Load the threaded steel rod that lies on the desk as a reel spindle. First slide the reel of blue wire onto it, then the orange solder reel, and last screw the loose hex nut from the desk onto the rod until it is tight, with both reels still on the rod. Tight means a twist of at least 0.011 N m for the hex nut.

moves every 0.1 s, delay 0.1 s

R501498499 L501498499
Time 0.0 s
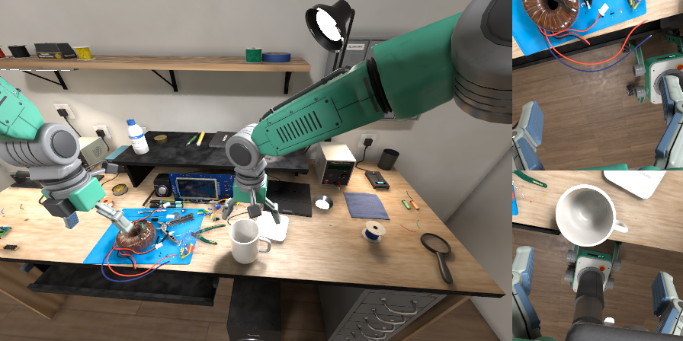C535 R497601337500600500600500490116e558502298 L410593324500600500600500490116e415466280

R505499500
R511499501500500500476
R522500504
R534500507
R544501509
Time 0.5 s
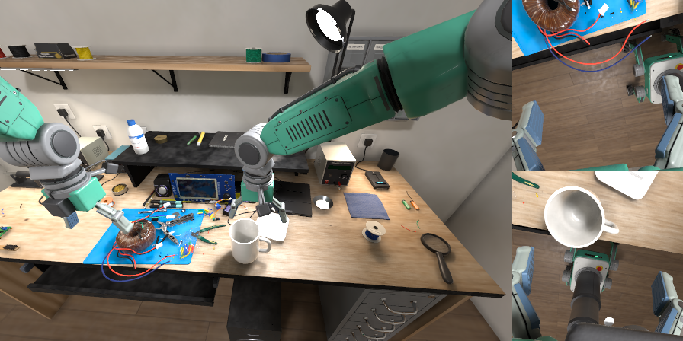C535 R503601339500600500600500490115e561501298 L410593324500600500600500490116e415466280

R550501510e536501502
R553502511e539504502
R554502511e538504500
R553502512e535504498
R553501511e534505497
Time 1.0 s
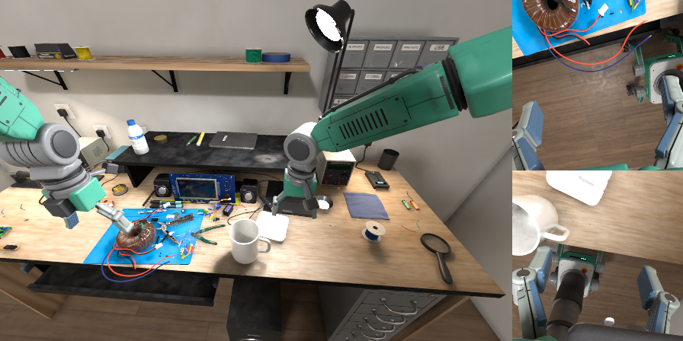C535 R529603345500600500600500490092e580501298 L410593324500600500600500490116e414466280

R553502511e533507496
R552502511e532508496
R553502512e531509495
R553501512e530509494
R553502511e529511494
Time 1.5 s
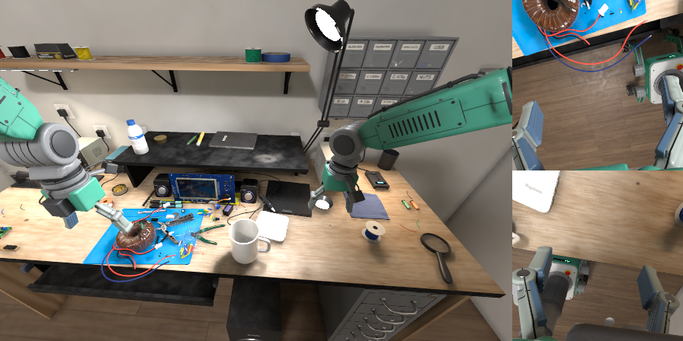C535 R556604352500600500600500490092e598503295 L410593324500600500600500490116e414466280

R553502511e527512494
R553502511e525513494
R553502511e524514494
R552501512e522515494
R552502512
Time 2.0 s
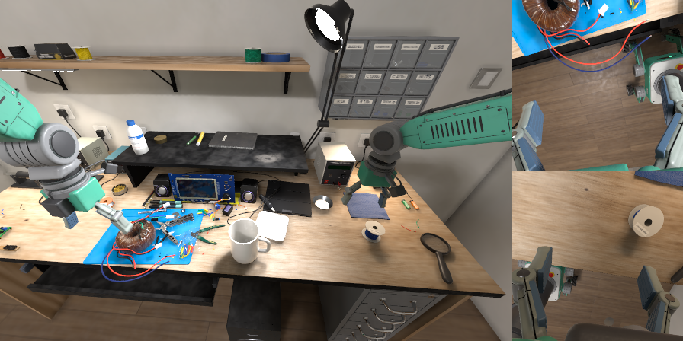C535 R583606358500600500600500490092e612508291 L409593324500600500600500490116e414466280

R550502510
R546501509501501500500
R536500507
R524500505
R512499502
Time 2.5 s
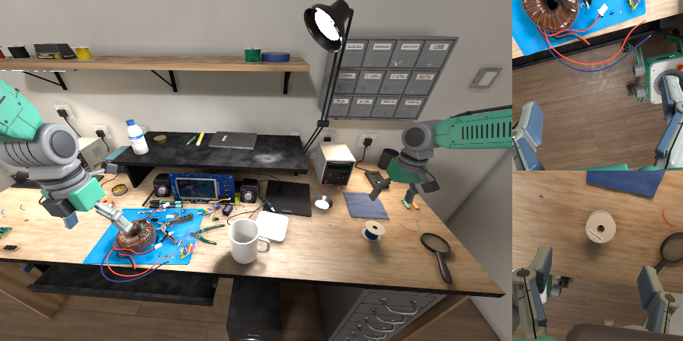C535 R606607364499600500599501489092e621515288 L409593324500600500600500490116e413466280

hold
R500498499
hold
hold
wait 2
R499496498
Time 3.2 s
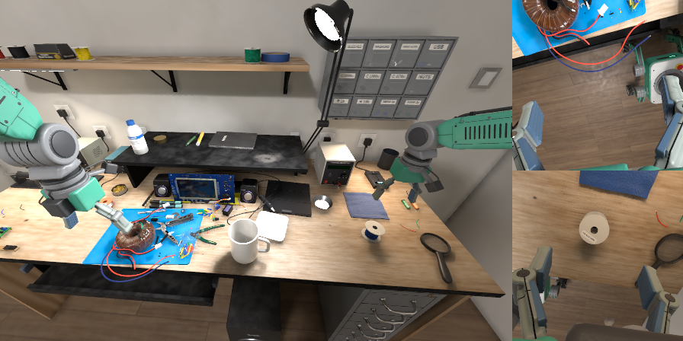C535 R608608364500600500599500489092e621515288 L409593324500600500600500490116e413466280

hold
R499497498
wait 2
R499499499
R499503499e500510502 L499503499e501506503
R499510499e500518502 L499511499e501514503
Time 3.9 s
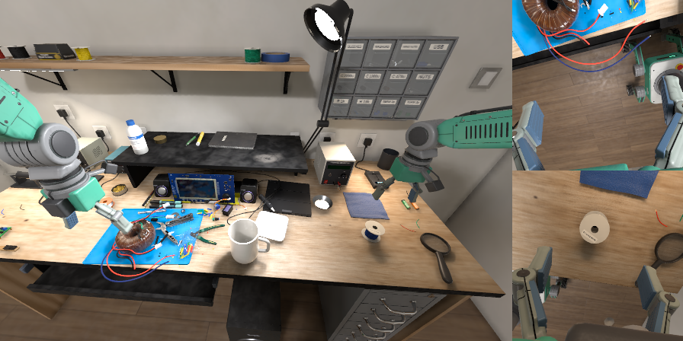C535 R608607364500600500599500489092e621515288 L409593324500600500600500490116e413466280

R500519498e499524503 L500519499e500522503
R500524499e497527503 L500525499e500526505
R499526499e497528504 L500527499e500527507
R499523499e498527504 L499524499e500525505
R500520499e498525503 L499520499e500523503
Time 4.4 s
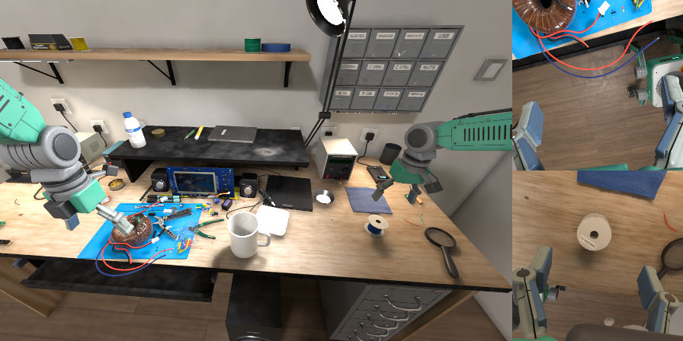C535 R608609364500600500599500489092e622516288 L409595324500600500600500490116e413467281

R500517499e498523502 L499518498e500522501
R500518499e498524502 L500519498e501522502
R499515499e498523502 L500517499e501521500
R500509499e499517501 L500510499e501516498
hold
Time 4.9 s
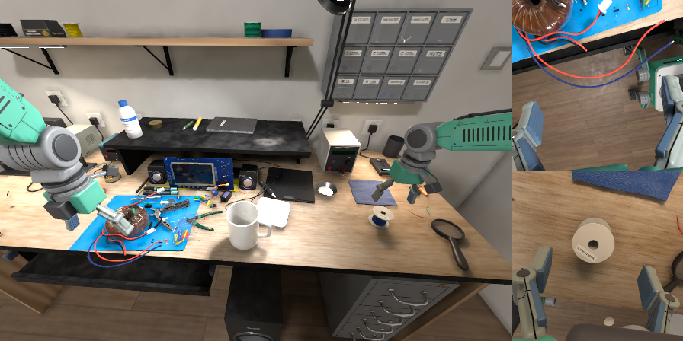C535 R608608364500600500599500489092e622516288 L409594324500600500600500490116e413466281

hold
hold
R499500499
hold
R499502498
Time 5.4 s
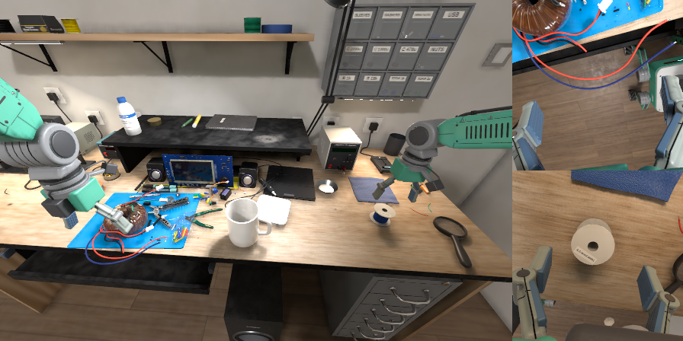C535 R608607364500600500599500489092e622516288 L409593324500600500600500490116e413466280

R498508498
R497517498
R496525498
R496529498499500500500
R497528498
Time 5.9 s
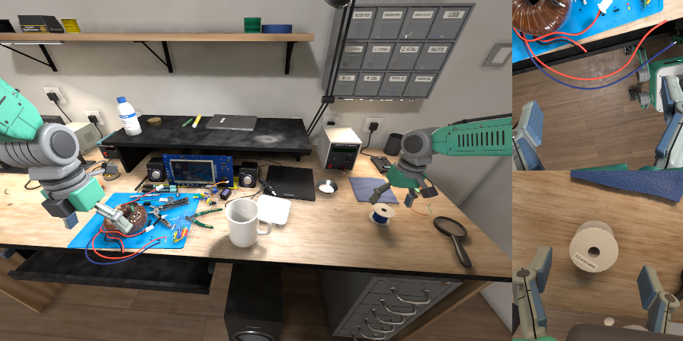C535 R607614364500600500599500489092e621519290 L409593324500600500600500490116e413466280

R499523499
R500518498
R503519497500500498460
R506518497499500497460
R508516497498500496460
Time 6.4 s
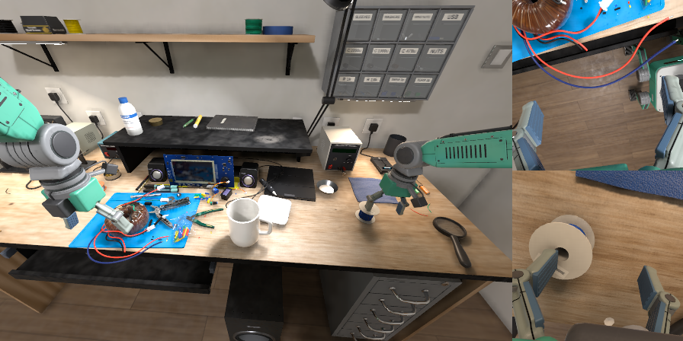C535 R605621365497600501599504490093e621524293 L410593324500600500600500490116e415466281

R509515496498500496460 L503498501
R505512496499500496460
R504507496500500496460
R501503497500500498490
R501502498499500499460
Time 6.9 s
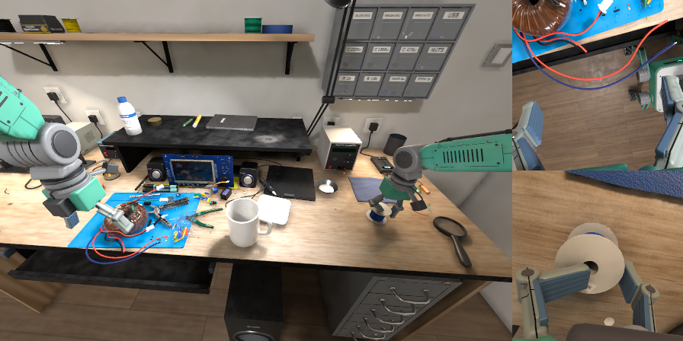C535 R606625364499600500599501490046e620525293 L410593324500600500600500490116e414466280

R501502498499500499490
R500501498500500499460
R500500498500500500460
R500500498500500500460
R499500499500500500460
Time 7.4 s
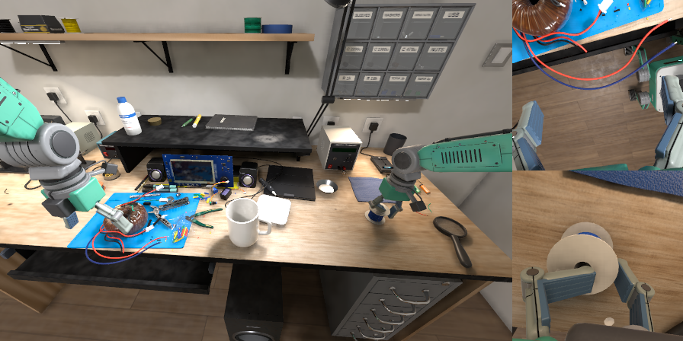C535 R606625364500600500599500490030e619525293 L409593324500600500600500490116e414466280

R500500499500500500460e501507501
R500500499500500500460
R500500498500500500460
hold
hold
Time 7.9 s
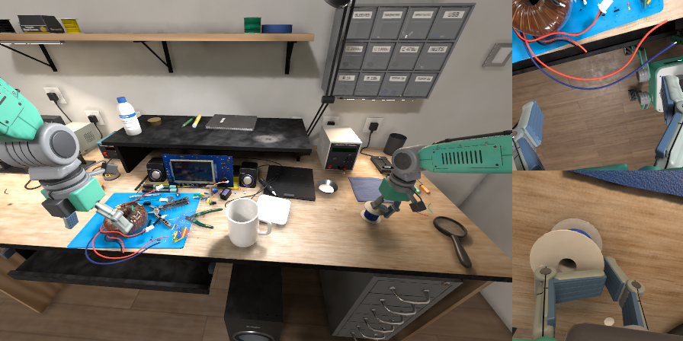C535 R606625364500600500599500490008e620526292 L409593324500600500600500490116e413466280

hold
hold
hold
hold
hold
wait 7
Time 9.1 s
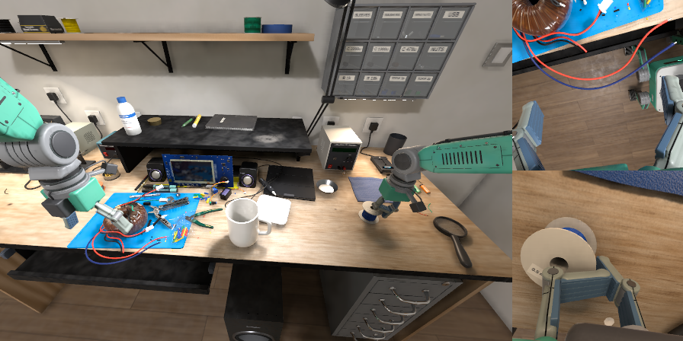C535 R606626363500600500599500490000e620526292 L409593324500600500600500490116e413466280

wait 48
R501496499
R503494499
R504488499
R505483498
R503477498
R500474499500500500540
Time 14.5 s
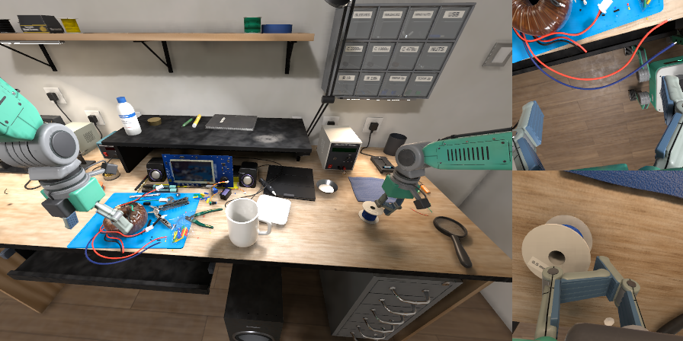C535 R608622363500600500599500490000e621524291 L409593324500600500600500490116e413466280

R495475501500500500540
R491479502500500500540
R486483503500500500540
R483485503500500500540
R482488503500500500540
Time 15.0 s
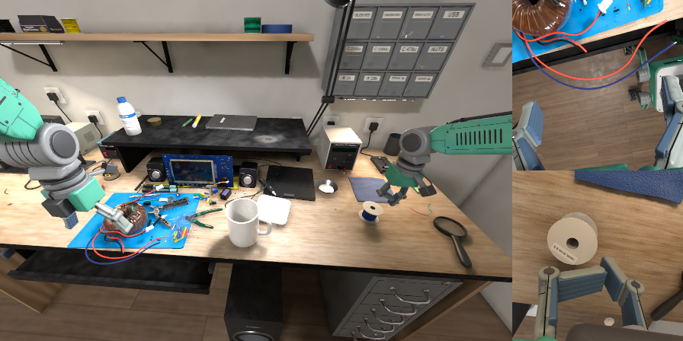C535 R605611364500600500599500490021e620517290 L409593324500600500600500490116e413466280

R484489503500500500536
R488491503e494502504
R493494501
R497497499
hold
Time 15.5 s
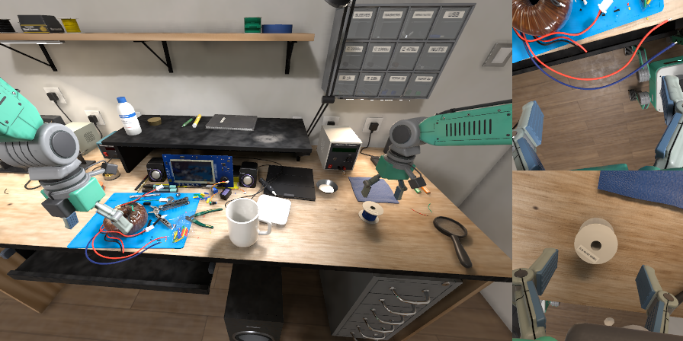C535 R598607366500600500599500490090e617515291 L409593324500600500600500490116e414466280

hold
hold
R500505499
R500512499
R500522499
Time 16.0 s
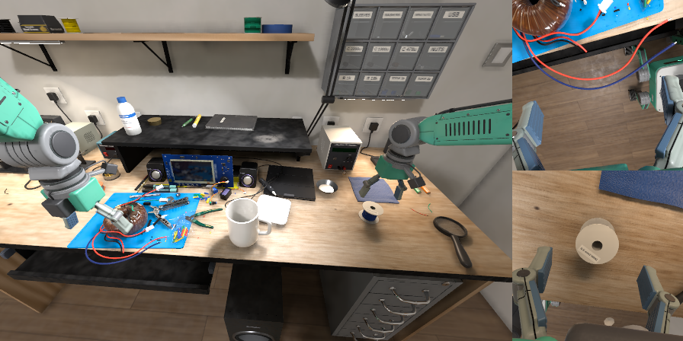C535 R598607366500600500599500490092e616516292 L409593324500600500600500490116e414466280

R500529499501500499500
R499531498
R499527498
R500519499
R500511499
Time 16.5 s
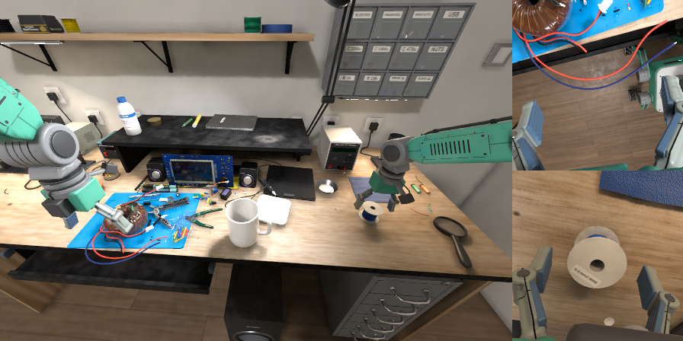C535 R598622366500600500599500490092e614523295 L409593324500600500600500490116e414466280

R500504499
hold
hold
R499498499500500500460
R499498499500500500460
R499498499500500500460
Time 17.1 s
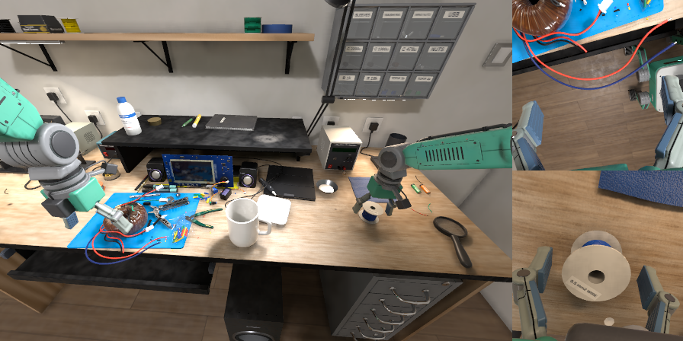C535 R598625366500600500599500490092e614525296 L409593324500600500600500490116e413466280

R500498499500500500460
R500498499500500500460
R500498499500500500490
R500498499500500500490
R500498499500500500490
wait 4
R500493499e501501499
R499486498e503498498
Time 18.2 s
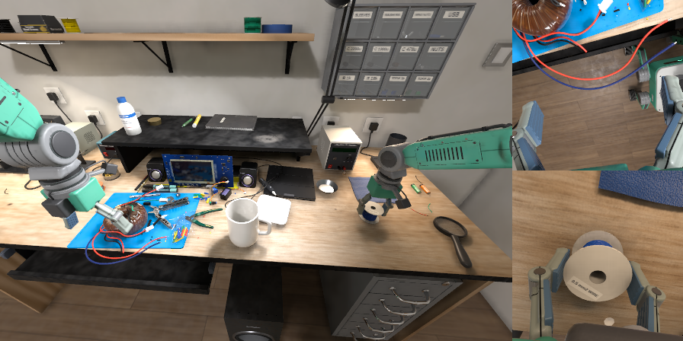C535 R598625366500600500599500490062e614525296 L409593324500600500600500490116e413466280

R499475497
R499467494
R498460487
R497457479
R497456472
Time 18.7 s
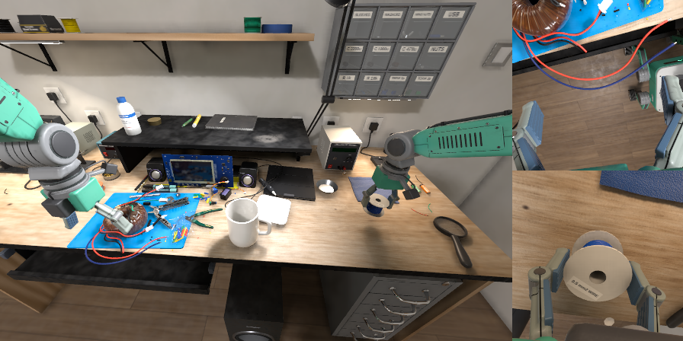C535 R597613364500600501599500490062e617516291 L409593324500600500600500490116e413466280

R496457466e516470474
R495458464
R495458463499500501500
R496461466
R496465469
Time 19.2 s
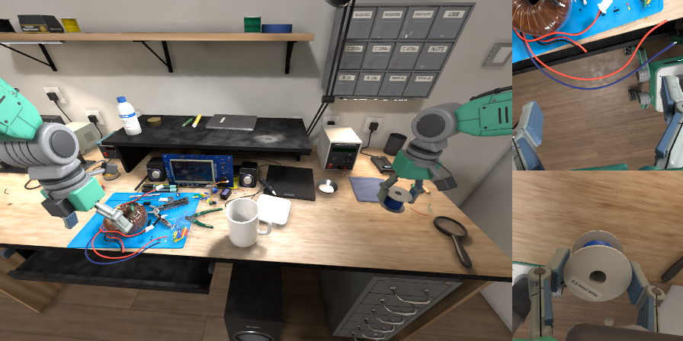C535 R595591348500600501599500490062e625498277 L409593324500600500600500490116e413466280

R497474477
R498482485
R499491493
hold
hold
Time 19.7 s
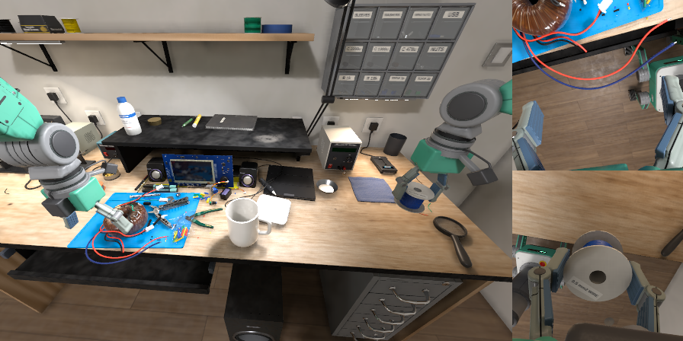C535 R594580338500600500599500490062e628491267 L409593324500600500600500490116e413466280

hold
B500505500
B499513501
B499523502
B499532503
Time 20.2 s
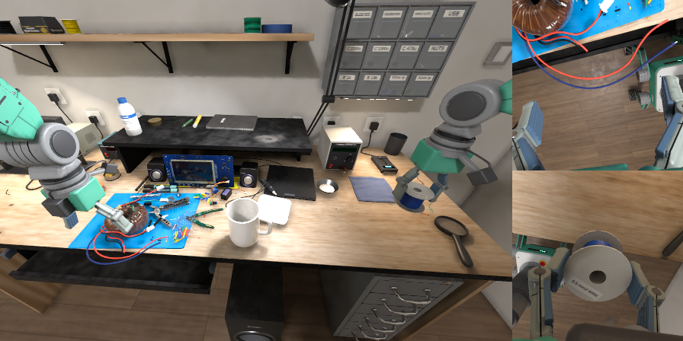C535 R593580338499600500599501490062e626491267 L409592324499600500600501490116e412466280

B498541503
B497549504
B497555504
B497560505
B497565505
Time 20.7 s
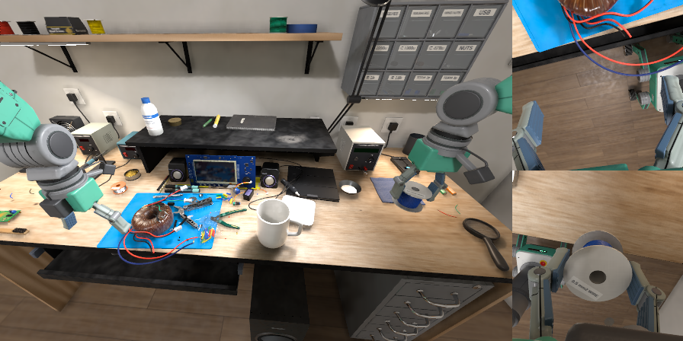C535 R592580338500600500599500490062e625490268 L407593324500600500600500490116e410466281

B497569506
B496571506
B496572506
B496572505
B497570505
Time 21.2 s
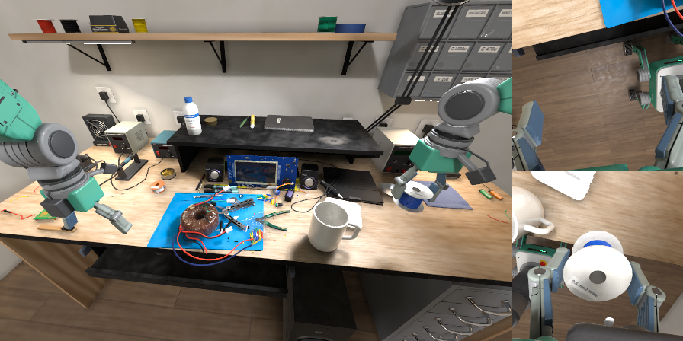C535 R593580338500600500599500490062e627490267 L409593324500600500600500490116e412466280

B497567506
B497563506
B497557505
B497551504
B497543503
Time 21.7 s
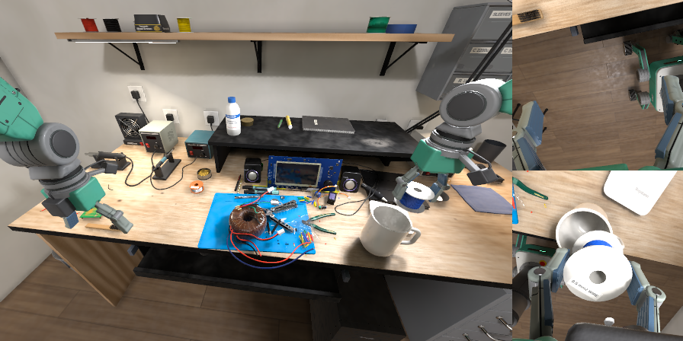C535 R594579338500600500599500490062e629491267 L410593324500600500600500490116e415466280

B498535503
B499526502
B499517501
B500508501
B505507501
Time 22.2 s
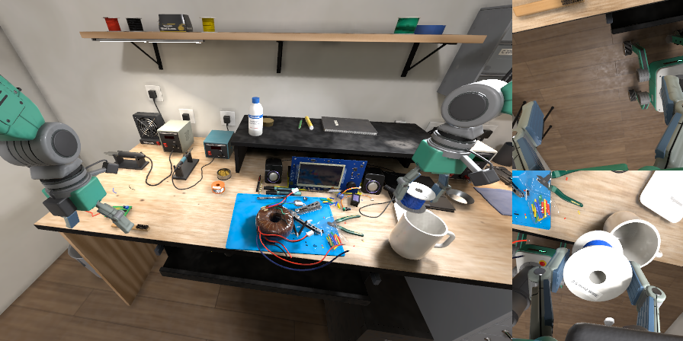C535 R595579338500600500599500490062e630491267 L411593324500600500600500490116e416465280

B513515500
B522527499
B529537499
B536545499
B539548499
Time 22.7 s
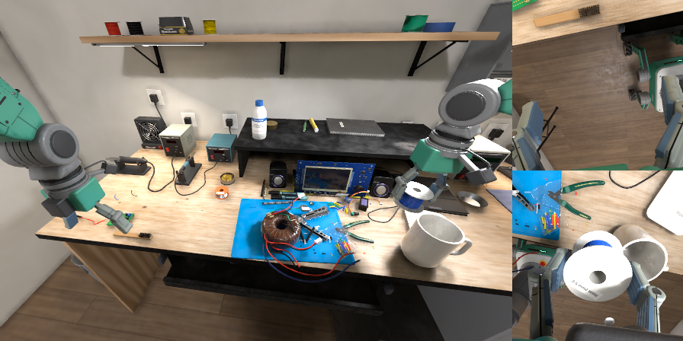C535 R593580338499600500599502490062e624491268 L408592324499600500600501490116e410466281

B539548499
B536543500
B531536500
B524526500
B514516500
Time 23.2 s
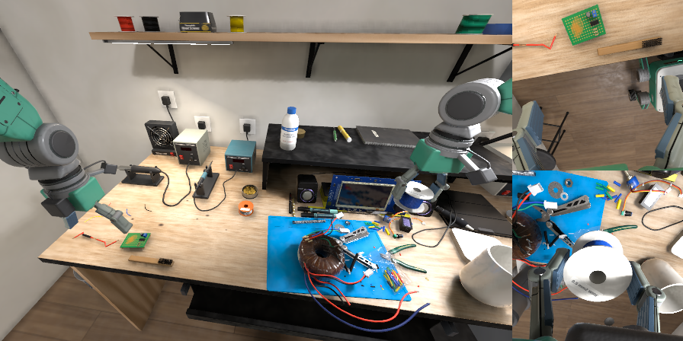C536 R594579337500600500599500490062e629491267 L410594324501600499600499490116e415466279

hold
hold
hold
hold
hold
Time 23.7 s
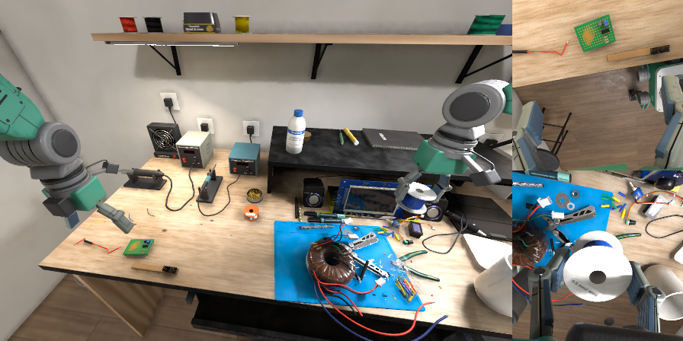C535 R595580338499600500599501490062e629491267 L410592324500600500600500490116e415465280

hold
hold
hold
hold
hold
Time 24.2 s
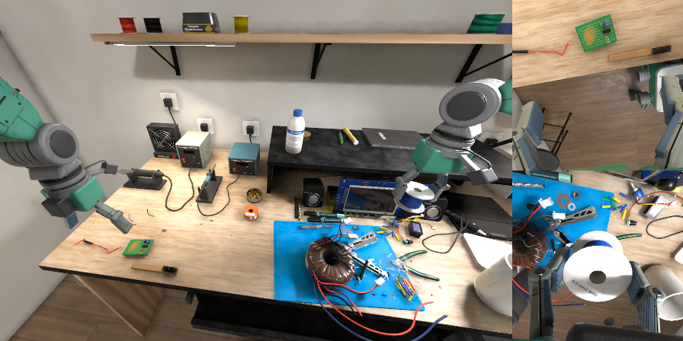C535 R594580338500600500599500490062e628491267 L409593324500600500600500490116e414466280

L506500500500502500460
L514501502500505500460
L526502506500509500460
L537503509500513500500
L546505510500515500500
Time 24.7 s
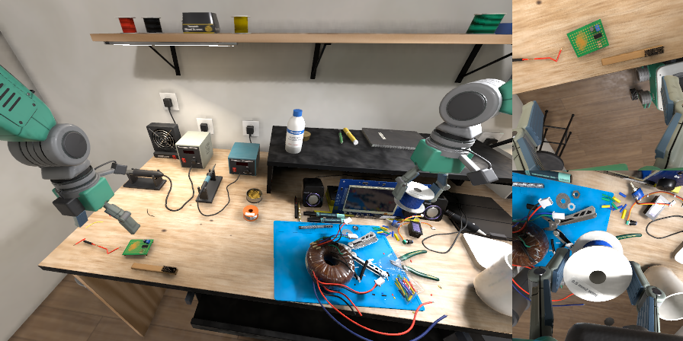C535 R594580338500600500599500490062e628491267 L415594325500600500599500483116e417466282

L551506511501517499460
L552506511501518499466
L552506511500518499500
L552506511500517499500
L552506512500518499500
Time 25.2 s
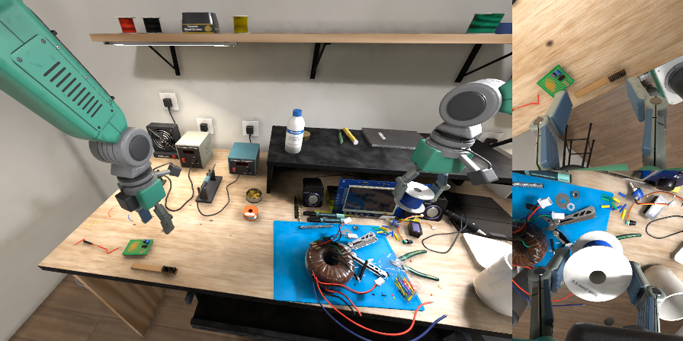C535 R594580338500600500599500490062e628491267 L441597332499600500589500455052e431470288

L552506512501518499500
L552506512501518499500
L551506511500517500500
L551506512500517499500
L551506512500518499500
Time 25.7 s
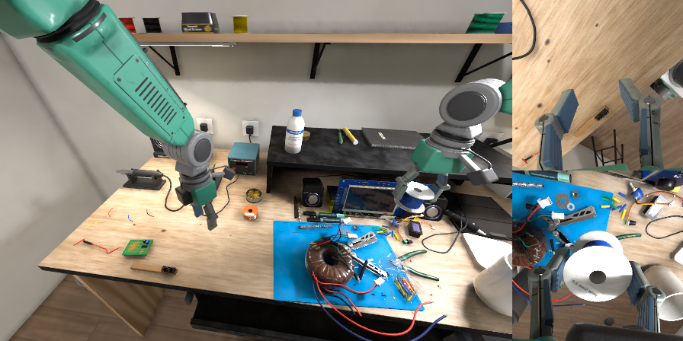C535 R594580338500600500599500490062e627491267 L468601338499600500570500429050e445478294

L550506512501518499500
L551506511501518499500
L551506511500517499500
L551506512500517499500e521531514
L551506512501518499500e514536518
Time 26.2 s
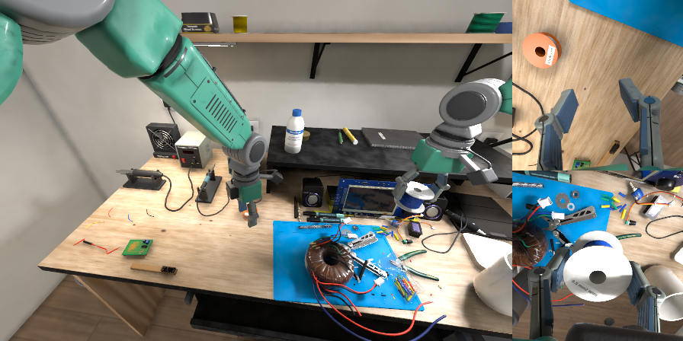C535 R594580338500600500599500490062e627491267 L496605345500600499544500410050e458489299

L551506511501518499500e512540519
L550506511501517499500e512545518
L547505511501516500500e513547515
L541505510501514500500e517546510
L530503507501510499500e516537506
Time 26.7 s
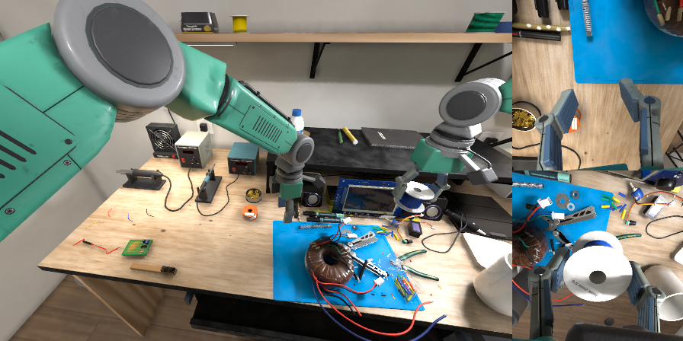C535 R593580338500600500599500490062e627490267 L523609351500600500513500401050e464509308

L519502504500507499500e509527502
L508499501e506517502
Le502508501
hold
hold
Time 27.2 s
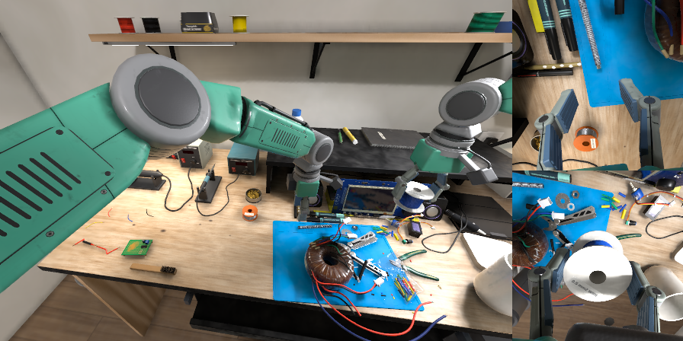C535 R593580337500600500599500490062e627490267 L532610354500600499503499400050e468520309

hold
hold
L498498499
L497497498
L497497498
hold
